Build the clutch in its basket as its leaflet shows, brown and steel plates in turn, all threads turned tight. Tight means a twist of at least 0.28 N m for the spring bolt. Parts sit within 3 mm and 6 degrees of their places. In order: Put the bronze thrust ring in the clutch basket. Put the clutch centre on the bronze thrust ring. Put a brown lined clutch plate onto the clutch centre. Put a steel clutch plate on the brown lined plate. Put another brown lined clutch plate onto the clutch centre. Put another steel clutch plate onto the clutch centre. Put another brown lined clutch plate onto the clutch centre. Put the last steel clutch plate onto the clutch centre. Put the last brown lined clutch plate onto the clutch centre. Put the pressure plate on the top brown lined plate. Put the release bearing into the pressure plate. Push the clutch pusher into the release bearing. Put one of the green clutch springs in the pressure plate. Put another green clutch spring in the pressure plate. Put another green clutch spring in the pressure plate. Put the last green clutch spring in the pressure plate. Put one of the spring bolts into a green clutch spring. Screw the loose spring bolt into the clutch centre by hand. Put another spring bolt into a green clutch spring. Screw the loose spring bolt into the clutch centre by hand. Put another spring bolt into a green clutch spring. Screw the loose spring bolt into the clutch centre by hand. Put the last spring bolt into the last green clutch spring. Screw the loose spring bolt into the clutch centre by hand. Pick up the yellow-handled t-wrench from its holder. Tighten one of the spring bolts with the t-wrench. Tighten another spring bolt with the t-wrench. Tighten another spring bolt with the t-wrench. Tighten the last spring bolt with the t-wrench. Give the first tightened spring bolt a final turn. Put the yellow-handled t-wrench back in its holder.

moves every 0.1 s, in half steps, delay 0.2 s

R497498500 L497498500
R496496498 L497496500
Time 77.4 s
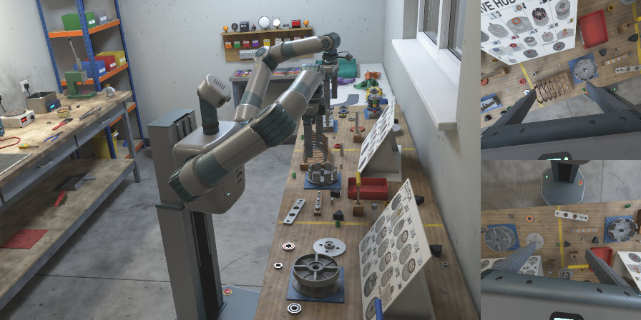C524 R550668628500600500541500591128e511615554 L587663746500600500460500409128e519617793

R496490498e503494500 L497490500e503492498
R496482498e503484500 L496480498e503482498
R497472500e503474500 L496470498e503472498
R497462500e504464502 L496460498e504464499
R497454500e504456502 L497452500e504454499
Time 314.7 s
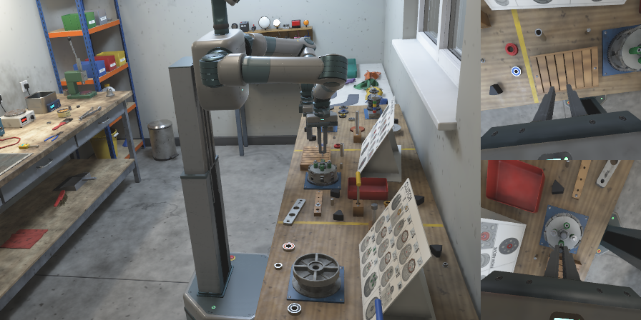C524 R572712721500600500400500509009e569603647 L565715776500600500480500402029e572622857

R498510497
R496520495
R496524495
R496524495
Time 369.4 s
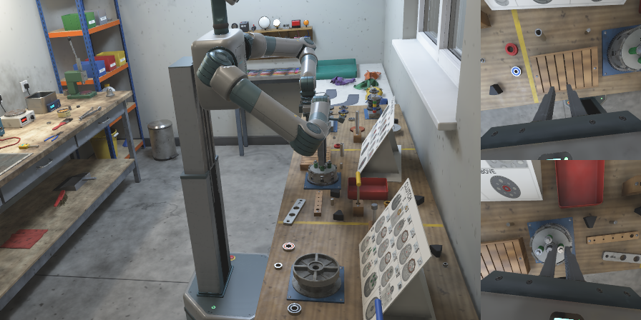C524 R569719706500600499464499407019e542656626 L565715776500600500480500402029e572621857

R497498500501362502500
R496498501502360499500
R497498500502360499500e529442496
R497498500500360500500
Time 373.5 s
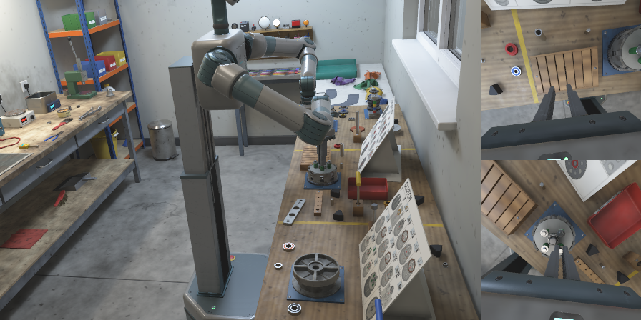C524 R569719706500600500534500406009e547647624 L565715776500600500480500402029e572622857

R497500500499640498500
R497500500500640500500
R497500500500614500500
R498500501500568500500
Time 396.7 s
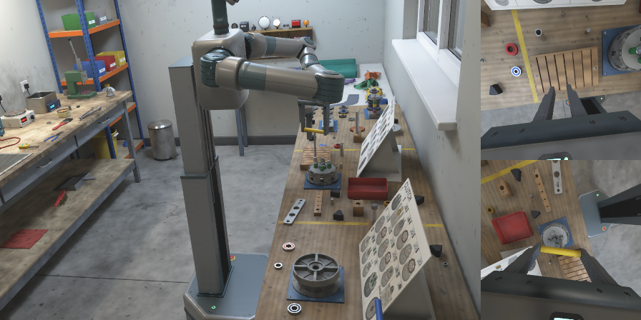C524 R563686715500600499428501570099e562614632 L565715776500600500480500402029e572622857

R498498497500640500500
R498498497500640500500
R498498497500640500500
R498498497500640500500
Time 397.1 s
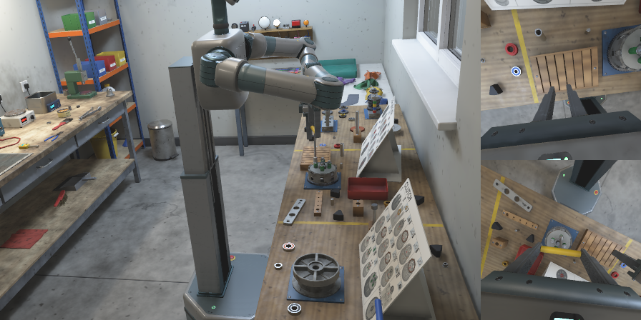C524 R563686715500600499503501600099e561619631 L565715776500600500480500402029e572622857

R498500497500640500500
R496500498500640500500
R496500498500640500500
R496500498500640500500e490528497
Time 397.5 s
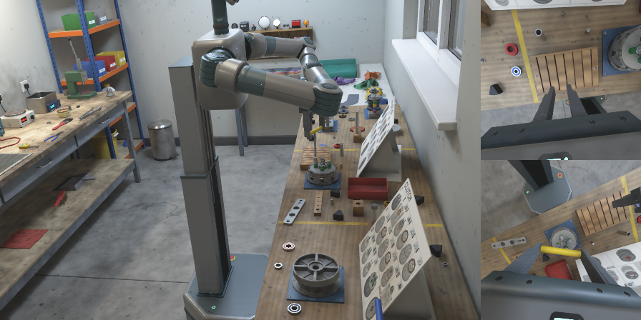C524 R563686715499600500577501564099e560624631 L565715776500600500480500402029e572622857

R496500498500640500500
R496500498500640500500
R496500498500642500500
R494500499500642500500
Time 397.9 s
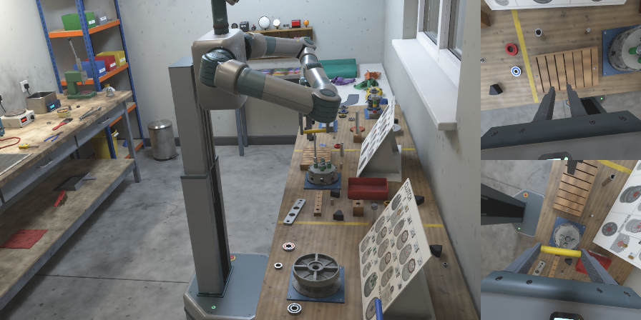C524 R563686715499600500599501486099e558630631 L565715776500600500480500402029e572622857

R494500499500642500500
R494500499500640500500
R496500498500640500500
R497500500500642500500
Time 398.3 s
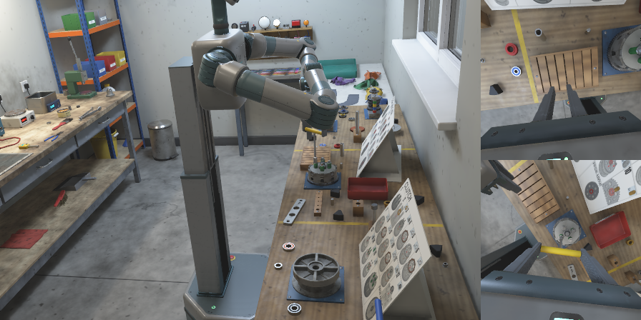C524 R563686715500600501555501416099e556636632 L565715776500600500480500402029e572622857

R497500500500638500500
R497500500500622500500e499504506
R496500501500598500500e513466493
R497500500500562500500e515456487
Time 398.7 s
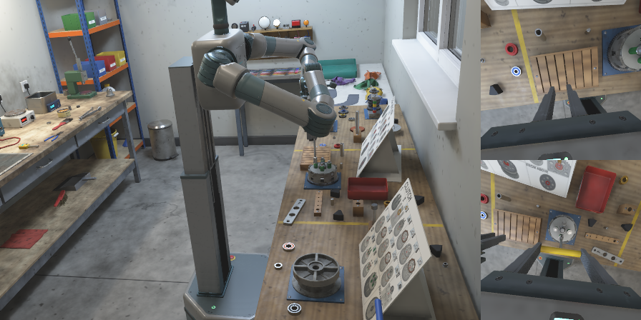C524 R563686715500600501474501403099e554643634 L565715776500600500480500402029e572622857

R497500500500532500500
hold
hold
hold
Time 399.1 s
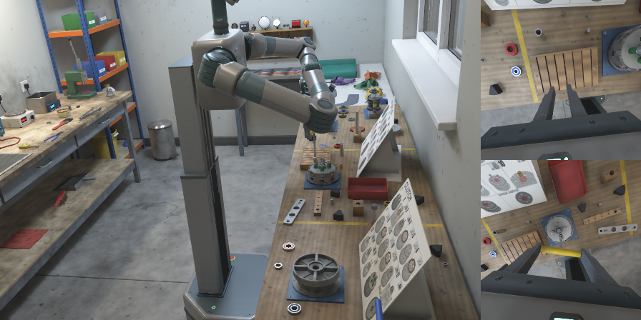C524 R563686715501600501436501423099e556638632 L565715776500600500480500402029e572622857

R496500498500510500500e505484496
R496500498500520500500e510466493
R497502500500534500500e513452488
R497502500500546500500e511462495
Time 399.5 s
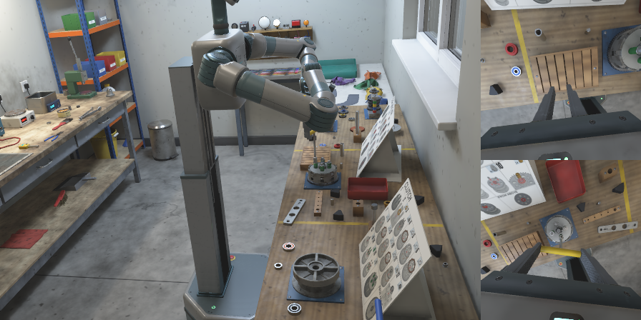C524 R563686715501600501433501426099e556638632 L565715776500600500480500402029e572622857

R499502498500562500500
R499502498500570500500
R499502498500554500500
hold
